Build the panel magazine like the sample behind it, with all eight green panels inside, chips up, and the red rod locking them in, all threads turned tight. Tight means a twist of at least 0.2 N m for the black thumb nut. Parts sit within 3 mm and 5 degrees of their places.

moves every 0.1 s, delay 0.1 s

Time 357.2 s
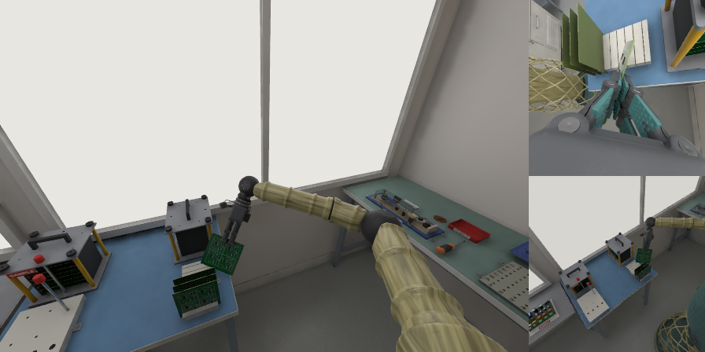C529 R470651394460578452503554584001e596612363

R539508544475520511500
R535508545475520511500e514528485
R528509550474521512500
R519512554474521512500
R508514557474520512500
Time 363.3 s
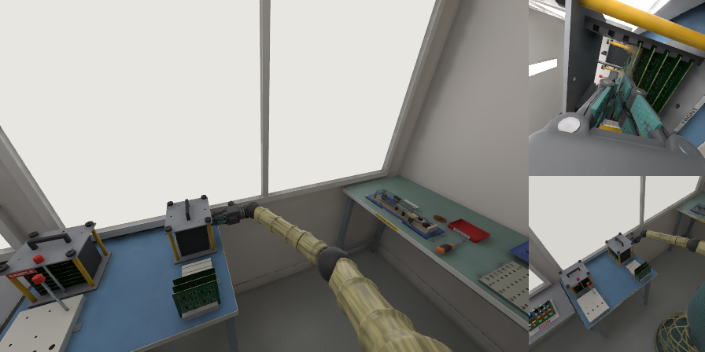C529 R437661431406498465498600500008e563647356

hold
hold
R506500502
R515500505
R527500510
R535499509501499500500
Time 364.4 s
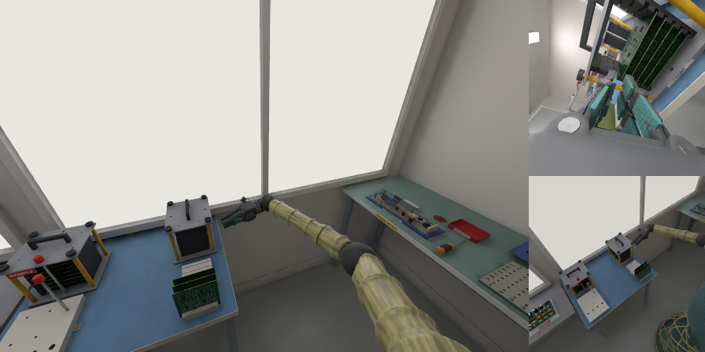C529 R461656423413515453506598520013e583641356

R524482450525480489500
R513484449526479488500
R500486450527478487500e509468509
R486488452528478487500
R476489455528478487500
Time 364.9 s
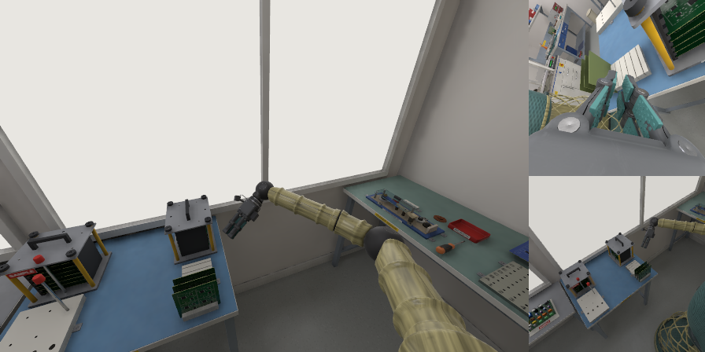C529 R468648397440556444510575565013e600625358

R472490455528478486500
R472490456528478486500
R472489457528478487500e461465518
R472489458527479488500e456466516
R473489459526480488500e453465514
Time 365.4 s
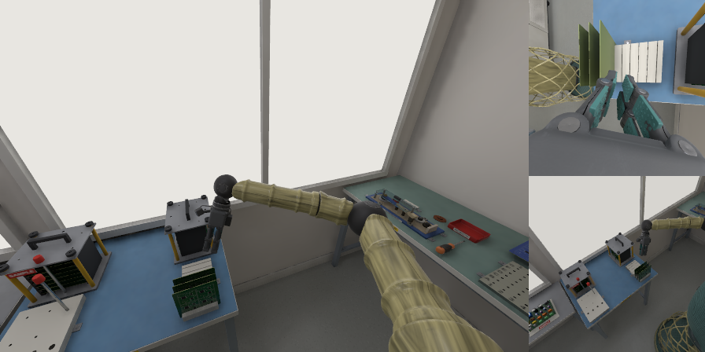C529 R454643374478592467490532594013e586606367

R474490461525481488500e450466511
R479495469520484491500
R485500478514489494500
R494508489507494496500
R498512496
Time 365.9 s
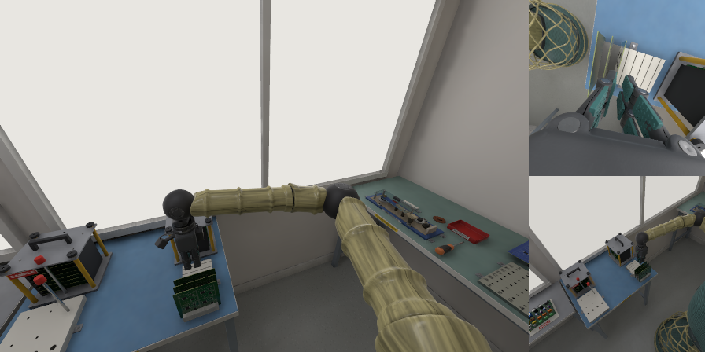C529 R443642358499600499466500594013e564592373

R500509500500500500500
hold
hold
R499500499
hold
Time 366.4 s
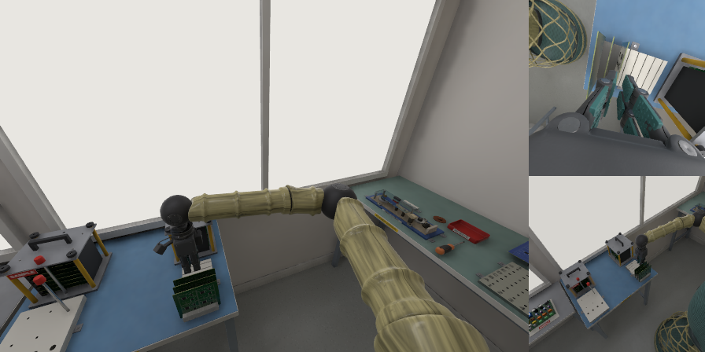C529 R443645358500600500466500594013e562593373

hold
hold
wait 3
R500508500
R500516500
R500521499
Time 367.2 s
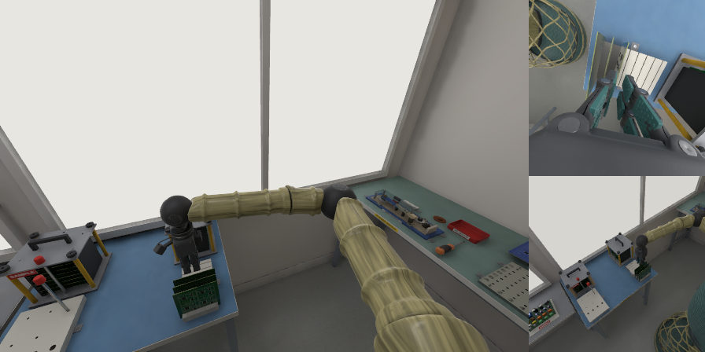C529 R443646358500600500466500594013e562593373

R500523499
R500521499
R500516500e502510499
R500508500e501508499
R500503500
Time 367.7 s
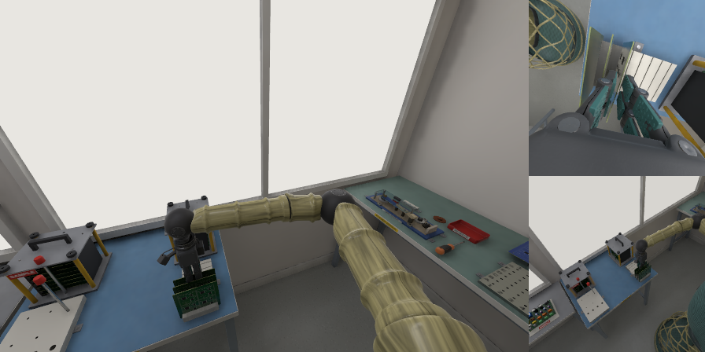C529 R443657358500600500466500594013e562598372

hold
R500500499500500500487
hold
hold
hold
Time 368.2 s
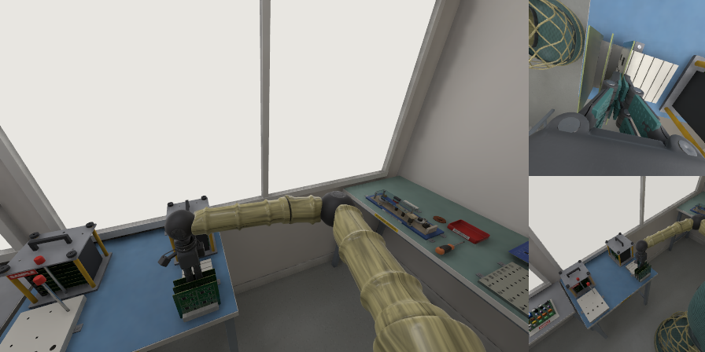C529 R443658357500600500466500594001e562600372

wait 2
R500490500
R500481501
R505476506497503502500
R512479514493506504500
R525489528485512507500e544515494
